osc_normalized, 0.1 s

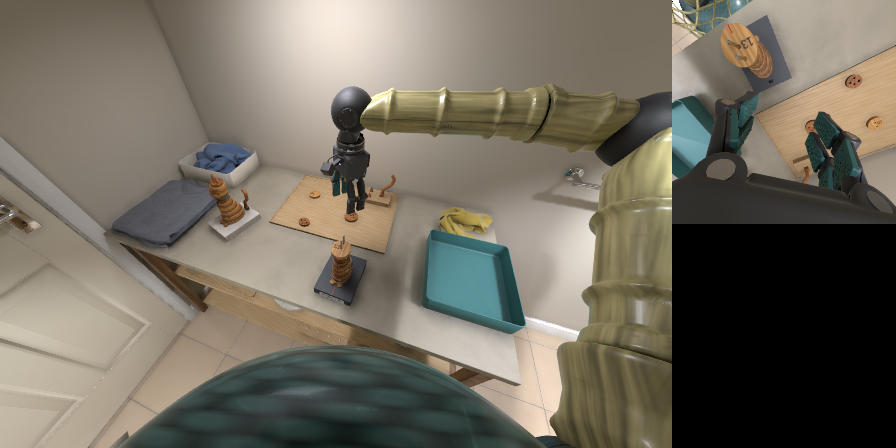R 615 6 252, -1 0 -100, 86 51 -1, 73. Base. Head 4 46. Camera 130 5 656, 69 5 -72, 7 -100 0

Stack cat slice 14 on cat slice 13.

[0.120, -0.012, -0.059, -0.001, 0.000, -0.152, -0.30, 0.000, 0.000, 0.000, 0.000, 0.000]
